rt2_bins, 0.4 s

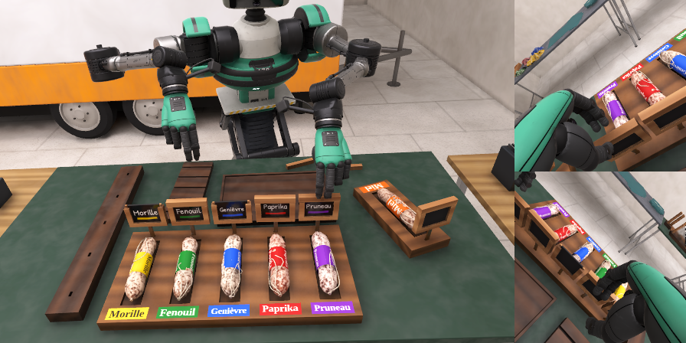R 522 -297 1039, 0 0 -100, 100 -4 0, 33, tips 15 23 124, 23 71 126, 6 71 125, -10 40 66, -22 39 60. L 695 -28 981, 8 -5 -100, -96 27 -9, 22, tips 15 -28 124, 24 -66 125, 6 -65 125, -10 -40 66, -22 -39 60. Base. Camera 1283 -312 1485, -80 18 -57, 26 96 -5

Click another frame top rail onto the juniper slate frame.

0 117 198 104 127 127 119 164 128 128 128 128 128 128 128 128 128 128 128 128 128 128 128 117 177 164 131 131 128 193 128 128 128 128 128 128 128 128 128 128 128 128 128 128 128 128 128 128
